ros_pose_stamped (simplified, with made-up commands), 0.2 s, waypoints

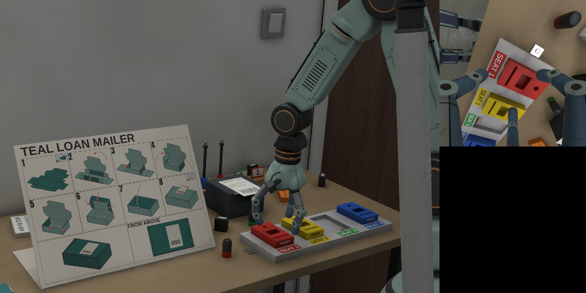R 313 38 76, 3 -1 -100, 97 -25 3, 84, tips 0 -51 147, 42 25 147, -43 25 146. Base. Camera -534 1214 702, 64 -71 -30, -73 -68 5
pose: {position: {x: 0.3133, y: 0.0380, z: 0.0765}, orientation: {x: 0.790, y: 0.613, z: 0.006, w: 0.012}}
gripper: {position: 0.0837}
thumb: {thumb_x: 0.0000, thumb_y: -0.0508, thumb_z: 0.1466}
index: {index_x: 0.0425, index_y: 0.0245, index_z: 0.1465}
middle: {middle_x: -0.0428, middle_y: 0.0250, middle_z: 0.1464}
base: {forward: 0.0000, left: 0.0000, turn_left: 0.000}

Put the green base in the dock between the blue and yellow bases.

pose: {position: {x: 0.2910, y: 0.0355, z: 0.1034}, orientation: {x: 0.798, y: 0.602, z: -0.001, w: 0.006}}
gripper: {position: 0.0845}
thumb: {thumb_x: 0.0000, thumb_y: -0.0503, thumb_z: 0.1466}
index: {index_x: 0.0429, index_y: 0.0246, index_z: 0.1465}
middle: {middle_x: -0.0435, middle_y: 0.0255, middle_z: 0.1463}
